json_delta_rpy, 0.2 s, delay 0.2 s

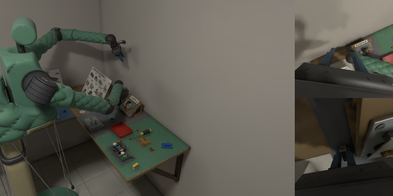R 836 265 23, 0 0 -100, -5 -100 0, 16. L 867 247 492, 52 0 -85, -54 -77 -33, 56. Base. Camera -128 -1397 1177, 54 68 -49, 80 -60 4

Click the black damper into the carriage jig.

{"right": {"position": {"x": 0.1, "y": 0.4, "z": 19.9}, "grip": 0.00}}
